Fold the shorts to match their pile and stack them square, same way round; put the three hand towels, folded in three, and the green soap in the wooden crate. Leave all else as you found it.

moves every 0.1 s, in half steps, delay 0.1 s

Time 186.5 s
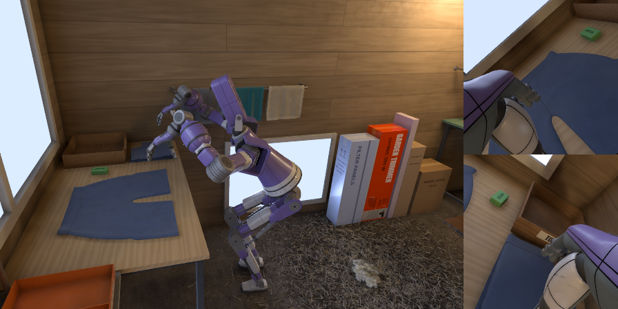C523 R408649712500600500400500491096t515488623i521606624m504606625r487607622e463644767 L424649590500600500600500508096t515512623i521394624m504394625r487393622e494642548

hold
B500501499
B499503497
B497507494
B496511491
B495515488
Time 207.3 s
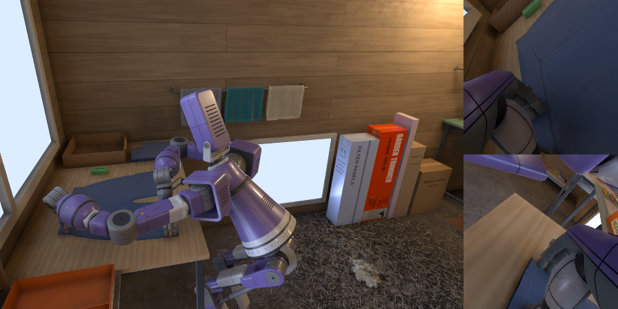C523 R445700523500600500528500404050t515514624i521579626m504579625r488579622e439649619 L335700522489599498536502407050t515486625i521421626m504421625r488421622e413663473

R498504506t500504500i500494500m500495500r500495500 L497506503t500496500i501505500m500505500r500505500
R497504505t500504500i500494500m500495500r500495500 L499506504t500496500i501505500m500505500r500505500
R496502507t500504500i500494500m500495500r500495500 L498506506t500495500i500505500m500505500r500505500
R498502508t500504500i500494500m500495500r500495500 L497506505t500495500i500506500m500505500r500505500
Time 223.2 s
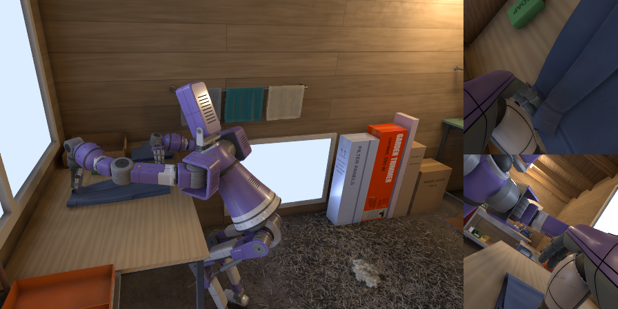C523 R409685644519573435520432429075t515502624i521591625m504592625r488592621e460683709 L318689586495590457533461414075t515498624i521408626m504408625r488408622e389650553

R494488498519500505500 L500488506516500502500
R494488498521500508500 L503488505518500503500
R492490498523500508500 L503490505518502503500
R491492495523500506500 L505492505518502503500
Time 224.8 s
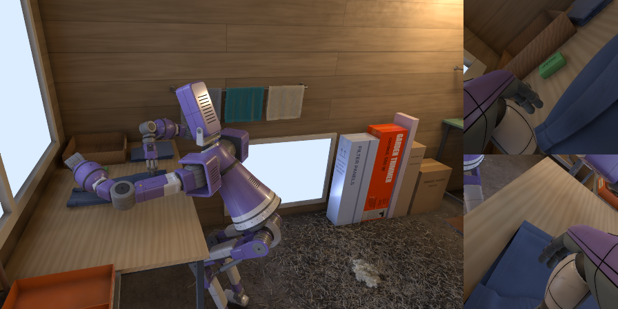C523 R402686631497599512528513405075t515502624i521591625m504592625r488592621e443655699 L325687591483597516529521406075t515498624i521408626m504408626r488408622e398663524

R493514473528500510500 L512508501519502505500
R493512481525500507500 L512508503519502505500
R493514488523500506500 L512508503516502502500
R492514498 L509510506510502501500
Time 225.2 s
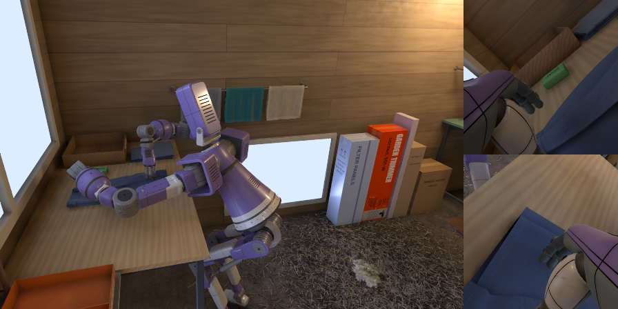C523 R400689626490593534526536410075t515502624i521591625m504592625r488592621e436649689 L328689592480593531526536410075t515498624i521408626m504408626r488408622e403668517

R490516506504500501500 L507514512
R491518512 L504518516
R493518513 L504518518
R492516514 L504518518
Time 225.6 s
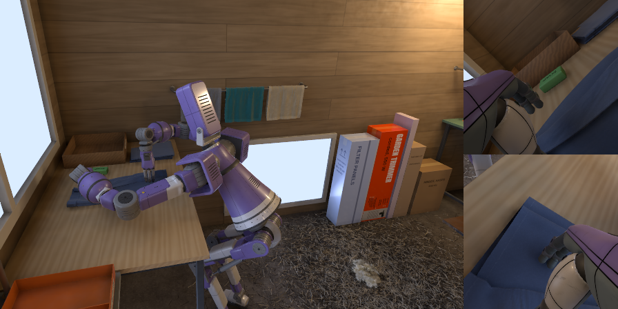C523 R398692628490593536526537411075t515502624i521591625m504592625r488592621e436650689 L329692595480592533526538411075t515498624i521408626m504408626r488408622e403669517

R492514516 L502516515
R491508518 L498510516
R492504523 L495502519
R493500525 L494500523
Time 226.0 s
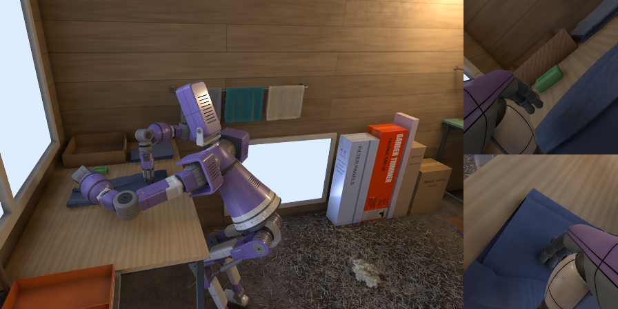C523 R396694633490593536526537411075t515502624i521591625m504592625r488592621e437652691 L329694599480592533526538411075t515498624i521408626m504408626r488408622e402671519

R493500527 L494500523
R492500529e511494513 L491500525e490494516
R492500531 L491500527
R491500533 L493500527
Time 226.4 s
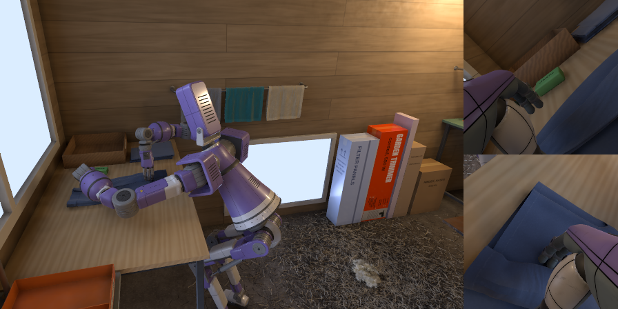C523 R394694639490593536526537411075t515502624i521591625m504592625r488592621e439651694 L327694605480592533526538411075t515498624i521408626m504408626r488408622e399670523

R491500535 L492500529
R489500534 L492500529
R489500534 L492500529
R490500537 L492500529
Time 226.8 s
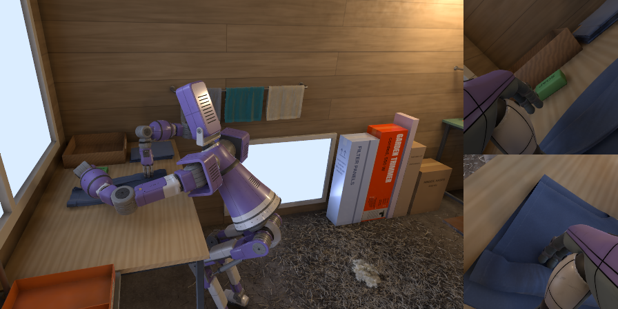C523 R392694646490593536526537411075t515502624i521591625m504592625r488592621e441652697 L326694611480592533526538411075t515498624i521408626m504408626r488408622e396670529

R491500535 L492500531
R491500535 L492500531
R490500537 L490500528
R491500535 L492500529
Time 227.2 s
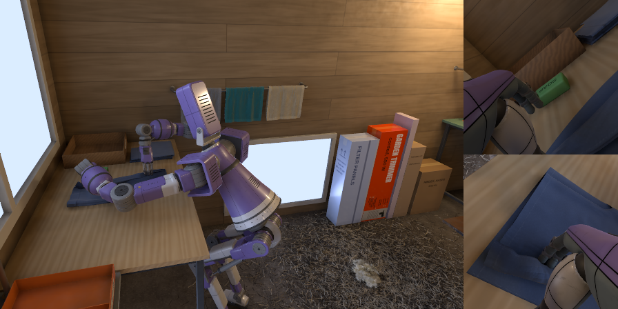C523 R390694653490593536526537411075t515502624i521591625m504592625r488593621e443652699 L324694617480592533526538411075t515498624i521408626m504408626r488408622e395670533

R489500532 L492500529
R489502532 L490502528
R491502533 L493502527
R492500529 L493500525
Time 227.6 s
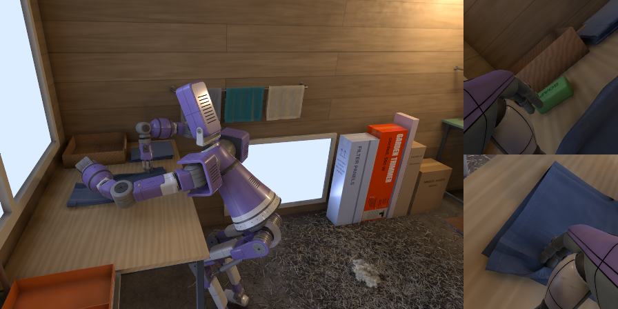C523 R388695662490593536526537411075t515502624i521592625m504592625r488593621e445653701 L322695624480592533526537411075t515498624i521408626m504408626r488408622e392670541

R493500527e507492506 L494500523
R493500525 L494500521
R494500523 L495500519
R496500514 L496500514
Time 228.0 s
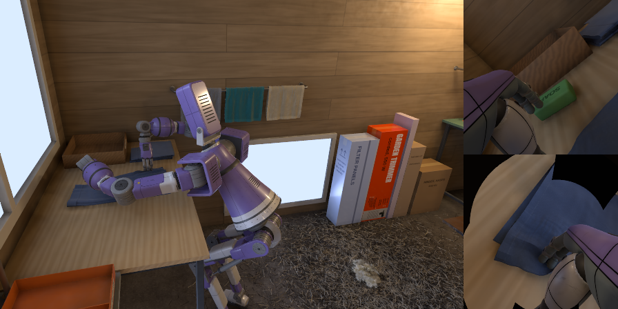C523 R386694667490593536526537411075t515502624i521592625m504592625r488593621e445652702 L321694628480592533526538411075t515498624i521408626m504408626r488408622e391670544

hold
R500500500
hold
R500500500t500502500i500498500m500498500r500497500 L501498498t500497500i500502500m500502500r500502500
R496492499498506501500t500505500i500497500r500493500 L501492496498498499500t501496501i500501500m500501500r500505500
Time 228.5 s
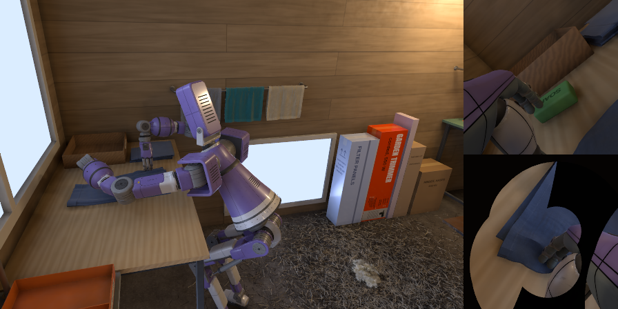C523 R386695668490593536526537411075t515502624i521592625m504592625r488593621e446652702 L321694629480592533526538411075t515498624i521408626m504408626r488408622e391670546

R492482498495510503500t500502500i500498500m500498500r500498500 L502484492497494497500t501489500i500505500m500503499r500505500
R490478497495512503500t500505500i500497500m500498500r500496500 L503478490497494495500t500499500i500499500m500500499r500501500
R490476497495514503500t500499500i500499500m500499500r500502500 L501474488497494495500t500494500i500503500m500502500r500503500
R488472497493516504500i500501500 L503474488495492495500t500505500i500499500m500500501r500498500
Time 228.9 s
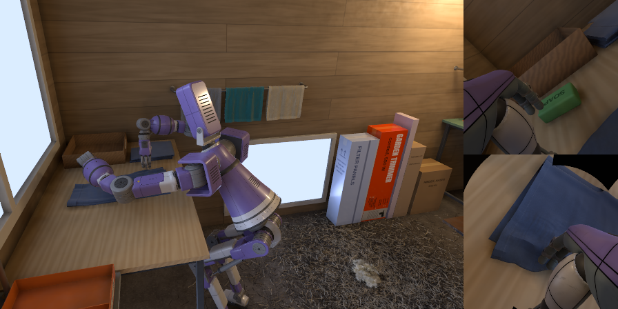C523 R384691667491594534518535408068t515506624i521588625m504589625r488587621e446651702 L321691627481593531530535411067t515492625i521410626m504410625r488412622e391668545

R488472497493518504500i500501500 L503472488495492495500t500504500
R487472494493518504500 L504472486495492495500i500499500e498474491
R485474494490520506500 L504474485496492493500e501474488
R485480494490520506500 L505480483496490493500
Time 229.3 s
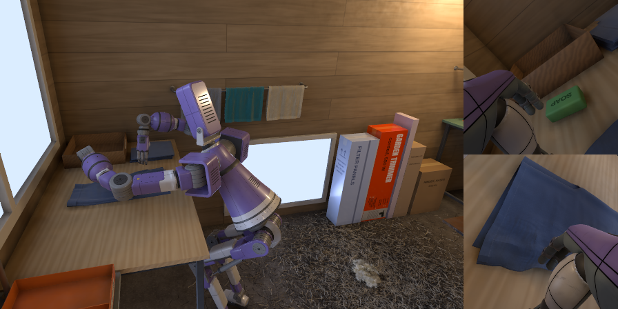C523 R381685666492595529504530405070t515504624i521589625m504589625r488590621e446649702 L322685624483595526537531412070t515495625i521410626m504411626r488411622e391663543

R485484494491522504500 L505484483496490493500
R482490491493524504500 L505490481496488493500
R480496489495526503500 L506494477497484495500
R481498487495528503500 L508496477497482495500
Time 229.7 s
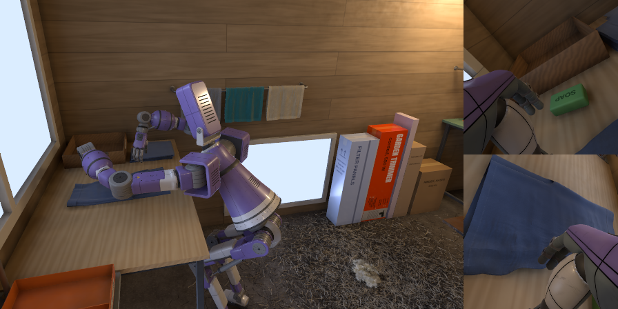C523 R378682664494597524486523404070t515504624i521589625m504589625r488590621e446649702 L323682620486597522546526415070t515496625i521410626m504411626r488411622e391659540

R479496486495530503500e499494498 L507496475497480495500
R479496486495530503500e501490498 L509496475497480495500
R477498484495530503500 L509498473497480495500
R476498481495530505500 L509498473497478495500
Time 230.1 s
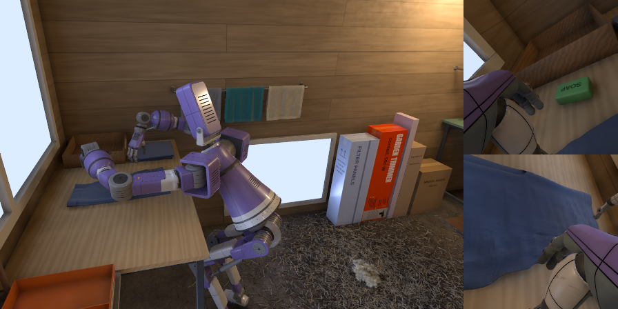C523 R373681661498598522464519409070t515504624i521589625m504589625r488590621e445648701 L325681614487597518559522423070t515496625i521410626m504411626r488411622e393658534

R477496479495532505500 L509496473497478495500
R477496477495532503500 L510496472497480495500
R476498475495532503500 L512498470497480495500
R476498475495532505500 L512498470497478495500
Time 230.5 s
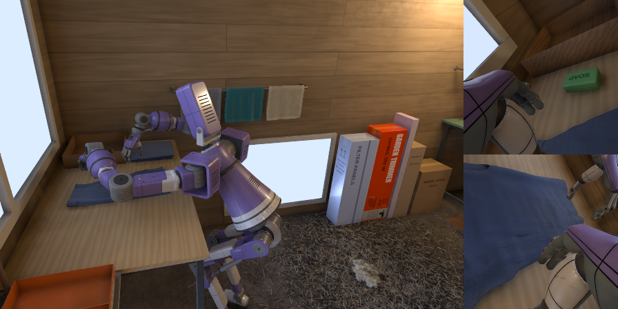C523 R367680655500598518440515421070t515504624i521589625m504589625r488590621e444647699 L327680607488598514573518435070t515496625i521410626m504411626r488411622e396656528

R476498473495532505500 L512498470495478495500
R476498473495532503500 L512498470495480495500
R477498471495532503500e490484483 L512498470498480493500
R475498469495530503500 L513498468498480493500
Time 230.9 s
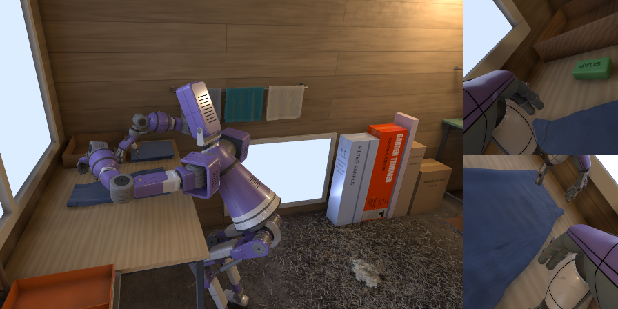C523 R363680650502599514424511436070t515504624i521589625m504589625r488590621e442646696 L330680601490599510583514446070t515496625i521410626m504411626r488411622e397655525

R475498469495530503500 L513498468497480495500
R476500467495530503500 L513500468497480495500
R478498467495530505500 L512500470497480495500
R477498469495530505500 L513498468497480495500
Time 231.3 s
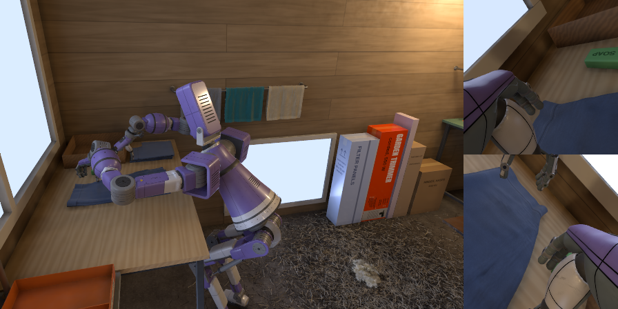C523 R358680643503599510411507455070t515504624i521589625m504589625r488590621e439643691 L333680594492599507591510459070t515496625i521410626m504411626r488411622e399654521

R478500467495528503500 L514498471497482495500
R478500467495526503500 L514500471497484495500
R478500467497524503500 L512500470497484495500e510492484
R479500470497524503500e483486462 L511498474497484497500e510490486
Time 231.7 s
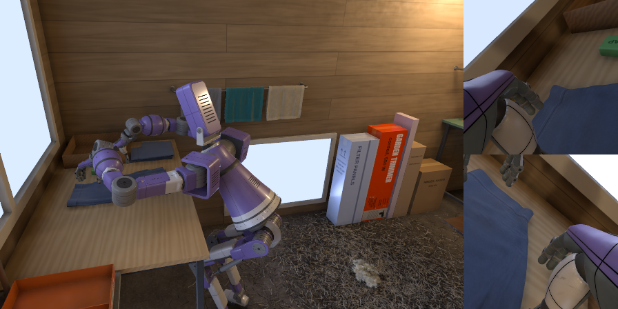C523 R352680635502600505403503474070t515504624i521589625m504589625r488590621e435642684 L336680587495600504596506472070t515496625i521410626m504411626r488411622e401654517

R481500470496524501500 L511498474497484497500
R481498470495522503500 L512500476497486495500
R482502473497520503500 L511502476497486495500
R484500475498518501500 L508500477499488498500
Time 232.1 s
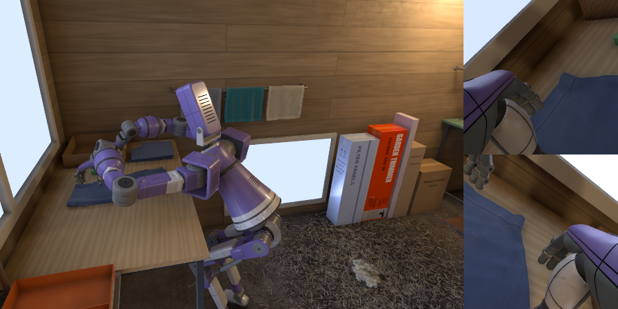C523 R348680628501600502400501494070t515504624i521589625m504589625r488590621e431640674 L339680581498600501599502485070t515496625i521410626m504411626r488411622e404652515

R486500476498516501500 L510498478499490498500
R486500476498516501500 L510498480499490498500
R487500480498514501500 L507500483499490498500
R492500490499508502500 L505500491
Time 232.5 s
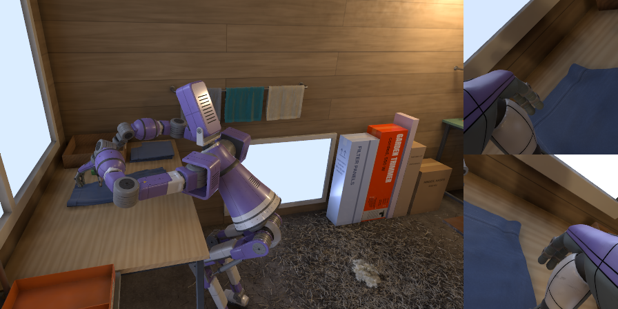C523 R345680623501600500400501504070t515504624i521589625m504589625r488590621e430640668 L341679577499600500600501492070t515496625i521410626m504411626r488411622e405652513

R499498498
hold
hold
hold
B499498501
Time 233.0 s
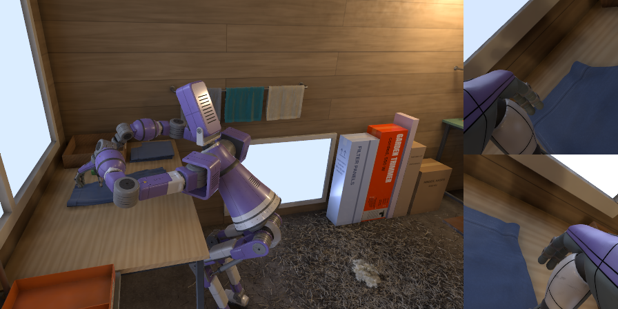C523 R344679622500600500400500506070t515504624i521589625m504589625r488590621e429640666 L341679576500600500600500493070t515496625i521410626m504411626r488411622e405652512

B499494504
B499490507
B498485510
B497481513
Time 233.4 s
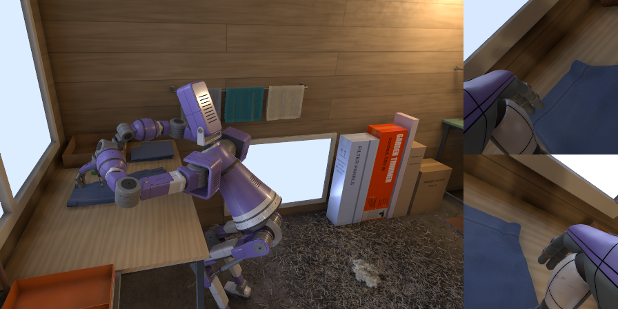C523 R345679622500600500400500505070t515504624i521589625m504589625r488590621e430640668 L343680576500600500600500495070t515496625i521410626m504411626r488411622e409652514

B497478516
R500500500 L500500500 B496474518
B496471520
B496469521
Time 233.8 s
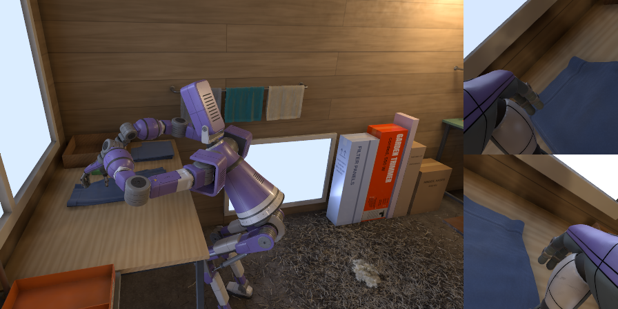C523 R349679623500600500400500501070t515504624i521589625m504589625r488590621e431640672 L349680577500600500600500499070t515496625i521410626m504411626r488411622e416652517

B496467523
B495465524
B495463525
B495462526
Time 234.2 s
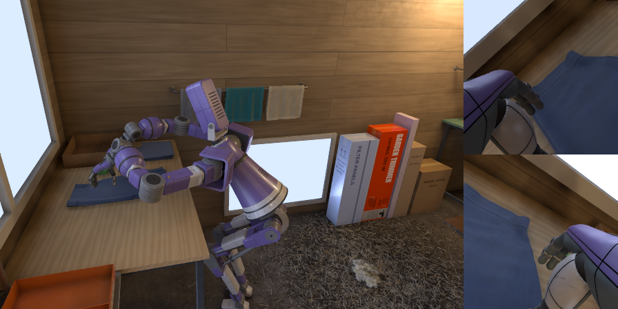C523 R355680624500600500400500494070t515504624i521589625m504589625r488590621e433640679 L357680578500600500600500506070t515496625i521410626m504411626r488411622e429652524

B495462526
B495463525
B495464525
B495465525
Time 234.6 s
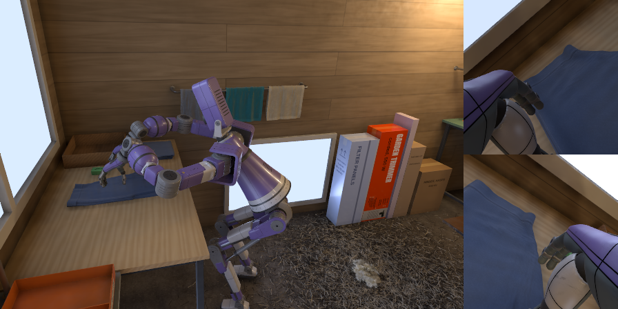C523 R362679627500600500401500485070t515504624i521589625m504589625r488590621e436640689 L369680582500600500599500515070t515496625i521410626m504411626r488411622e447652535

B496467523
B496469521
B496471519
B496474518
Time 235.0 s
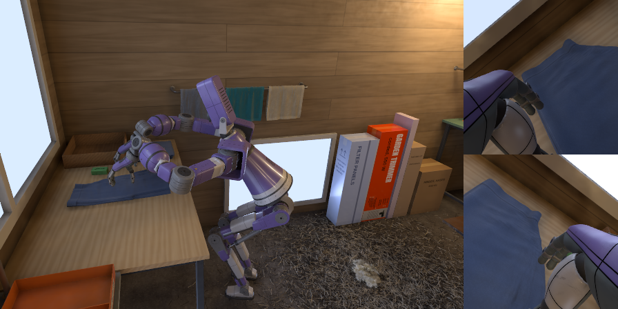C523 R367679630500600500402500479070t515504624i521589625m504589625r488590621e436640695 L376679584500600500598500521070t515496625i521410626m504411626r488411622e455652541

B497478516
B498481513
B498485510
B498490507
